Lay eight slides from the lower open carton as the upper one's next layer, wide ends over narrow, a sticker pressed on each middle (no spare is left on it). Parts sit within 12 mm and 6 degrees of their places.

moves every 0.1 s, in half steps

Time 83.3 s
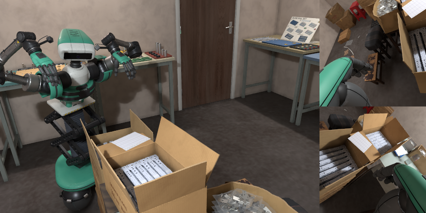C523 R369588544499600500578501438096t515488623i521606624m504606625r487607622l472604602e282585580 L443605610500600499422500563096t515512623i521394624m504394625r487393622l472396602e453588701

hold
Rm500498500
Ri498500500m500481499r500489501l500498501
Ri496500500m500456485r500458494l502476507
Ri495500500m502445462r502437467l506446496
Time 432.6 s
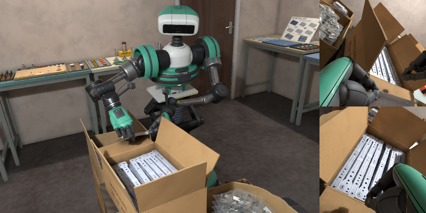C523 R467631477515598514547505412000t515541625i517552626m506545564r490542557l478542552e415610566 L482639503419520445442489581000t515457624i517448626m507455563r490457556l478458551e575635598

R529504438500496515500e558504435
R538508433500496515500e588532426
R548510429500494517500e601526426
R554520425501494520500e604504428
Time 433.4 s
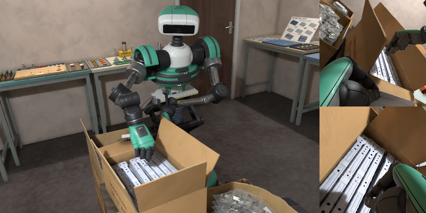C523 R483638450492598516549518415000t515541625i517552626m506545564r490542557l478542552e449609540 L483639503419520445442489581000t515457624i517448626m507455563r490457556l478458551e576635598

hold
R500500500
hold
hold
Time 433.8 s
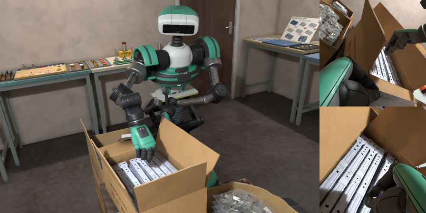C523 R483638450491598515549517415000t515541625i517552626m506545564r490542557l478542552e450609539 L482639503419521445442489581000t515457624i517448626m507455563r490457556l478458551e576635598

R502510501502500501500t500508498i501493498r500501500
R502518501506500502500t500503499i501497499
R503524499506500502500t500499500i500501500r500499500
R503522499505500504500r500499500
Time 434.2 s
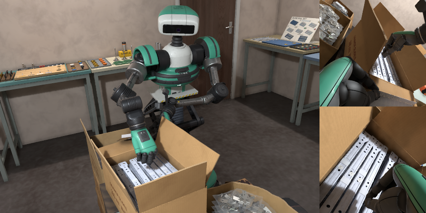C523 R483642450490598518549521415000t515539625i517551625m506545564r490542557l478542552e452609539 L482639503419521445442489581000t515457624i517448626m507455563r490457556l478458551e576635598

R503522499505500504500t500499500i499503501
R501520498506500502500t500499500i499504501
R500512500t500497499i499507500
R502504501t500491499i498513500m500499505r500499504l501498503
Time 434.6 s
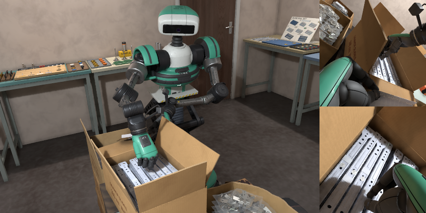C523 R483645450488597521548524416000t515537625i516555626m506545564r490541557l478542552e455609538 L482639503419521445442489581000t515457624i517448626m507455563r490457556l478458551e576635598

Rt500488499i499514499m500499507l500499503
Rt500491500m500498505l501498504
Ri500505500m500499504r500500502l500499505
Rm500500502r500500502
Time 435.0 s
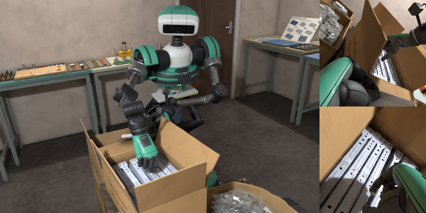C523 R483645450488597521548524416014t515526624i515568625m506543572r490540562l479539557e455609538 L482639503419521445442489581000t515457624i517448626m507455563r490457556l478458551e576635598

Rm500500502r500500502
Rm500501502r500500502
Ri501502500r500500502l501500501
hold
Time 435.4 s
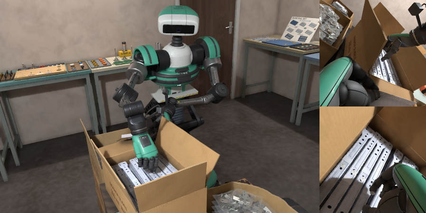C523 R483645450488597521548524416015t515526624i516569626m506544574r490540564l479539559e455609538 L482639503419521445442489581000t515457624i517448626m507455563r490457556l478458551e576635598

Ri501502500
Ri501502500
Ri501502500
Ri501502500
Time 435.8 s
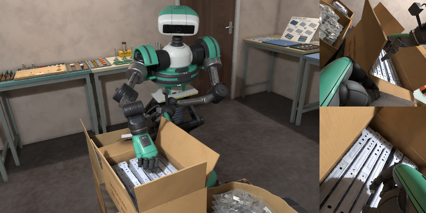C523 R483645450488597521548524416016t515526624i517571626m506544574r490540565l479539560e455609538 L482639503419521445442489581000t515457624i517448626m507455563r490457556l478458551e576635598

Ri501502500
Ri502502500
Ri502502500
Ri502502500
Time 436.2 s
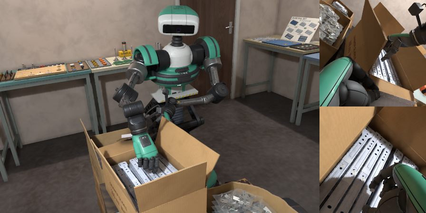C523 R483645450488597521548524416018t515526624i519574626m506544574r490540565l479539560e455609538 L482639503419521445442489581000t515457624i517448626m507455563r490457556l478458551e576635598

Ri502503500
hold
Ri501503500
Ri500503500
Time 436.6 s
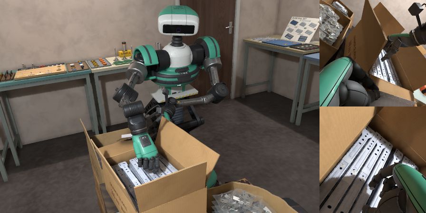C523 R483645450488597521548524416019t515526624i521577626m506544574r490540565l479539560e455609538 L482639503419521445442489581000t515457624i517448626m507455563r490457556l478458551e576635598

Ri500503500
Ri500503500
Rt500501500
Rt500506500
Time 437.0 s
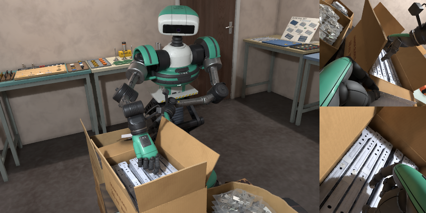C523 R483645450488597521548524416020t515527624i521580626m506544574r490540565l479539560e455609538 L482639503419521445442489581000t515457624i517448626m507455563r490457556l478458551e576635598

Rt501512497
Rt501512497 Lt503475488i505526487
Rt502512497
Rt502511496
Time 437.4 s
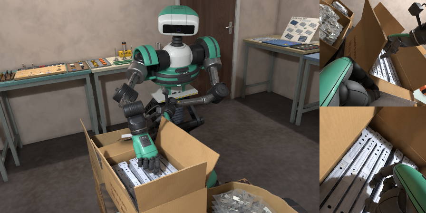C523 R483645450488597521548524416006t516541621i521580626m506544574r490540565l479539560e455609538 L482639503419521445442489581000t515457624i517448626m507455563r490457556l478458551e576635598

Rt502511496
Rt502511495
Rt502510495
Rt502510494
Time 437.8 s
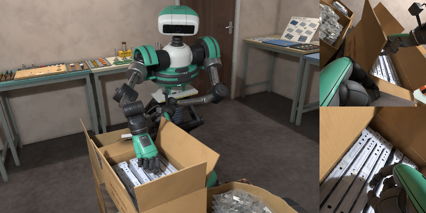C523 R483645450488597521548524416000t519554616i521580626m506544574r490540565l479539560e455609538 L482639503419521445442489581000t515457624i517448626m507455563r490457556l478458551e576635598

Rt502510494
Rt502508495
Rt501506497
Rt501505498
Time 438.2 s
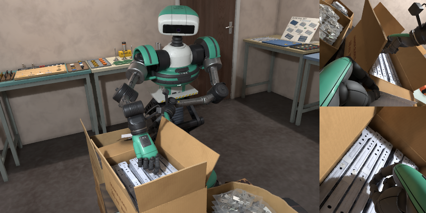C523 R483645450488597521548524416000t521563610i521580626m506544574r490540565l479539560e455609538 L482639503419521445442489581000t515457624i517448626m507455563r490457556l478458551e576635598

Ri501497500
Rt501504499i502498501
Rt501505498i502498501
Rt501505497i501498501
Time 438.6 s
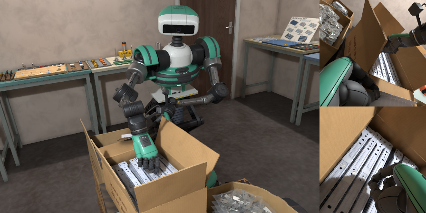C523 R483645450488597521548524416000t522567609i523578627m506544574r490540565l479539560e455609538 L482639503419521445442489581000t515457624i517448626m507455563r490457556l478458551e576635598

Rt501505496
Rt501504496i500498500
Ri500498501
Rt500503496
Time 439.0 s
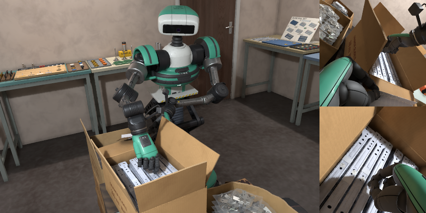C523 R483645450488597521548524416000t523570607i523577627m506544574r490540565l479539560e455609538 L482639503419521445442489581000t515457624i517448626m507455563r490457556l478458551e576635598

Rt500503497
Rt500502498i500497500
Rt499501499i499496500
Rt499501499
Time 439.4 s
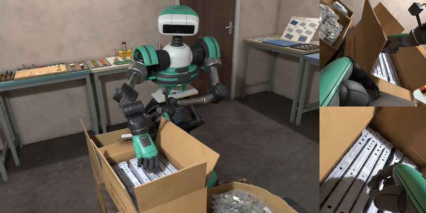C523 R483645450488597521548524416000t522569607i523577628m506544574r490540565l479539560e455609538 L482639503419521445442489581000t515457624i517448626m507455563r490457556l478458551e576635598

Rt499501499
Ri500496500
Rt499497501
Rt499496502i501495500
